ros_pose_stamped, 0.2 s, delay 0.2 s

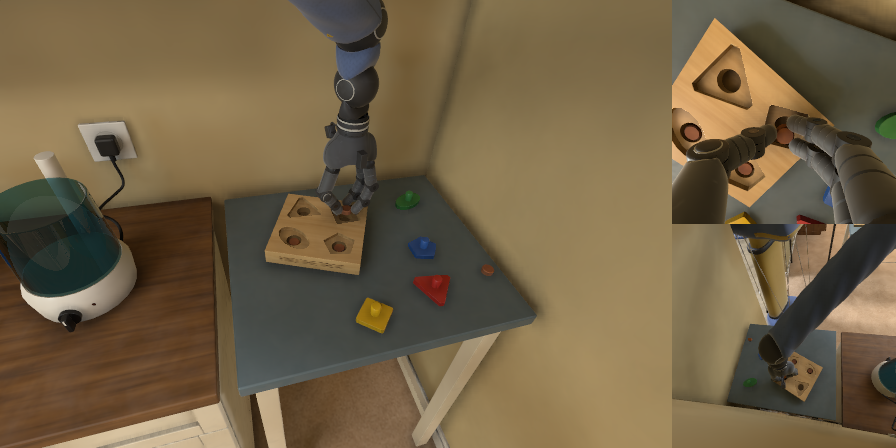R 417 -788 66, 0 -1 -100, -85 -53 0, 12, tips 0 -20 177, 15 12 178, -15 17 178. Base. Camera 431 -177 551, 0 -75 -67, -100 -5 5
pose: {position: {x: 0.4168, y: -0.7881, z: 0.0656}, orientation: {x: 0.875, y: -0.485, z: 0.003, w: 0.003}}
gripper: {position: 0.0124}
thumb: {thumb_x: 0.0000, thumb_y: -0.0200, thumb_z: 0.1768}
index: {index_x: 0.0152, index_y: 0.0124, index_z: 0.1780}
middle: {middle_x: -0.0152, middle_y: 0.0175, middle_z: 0.1784}
base: {forward: 0.0000, left: 0.0000, turn_left: 0.000}

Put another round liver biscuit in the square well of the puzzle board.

pose: {position: {x: 0.4175, y: -0.7889, z: 0.0571}, orientation: {x: 0.875, y: -0.484, z: 0.003, w: 0.003}}
gripper: {position: 0.0000}
thumb: {thumb_x: 0.0000, thumb_y: -0.0158, thumb_z: 0.1755}
index: {index_x: 0.0152, index_y: 0.0111, index_z: 0.1774}
middle: {middle_x: -0.0152, middle_y: 0.0141, middle_z: 0.1770}
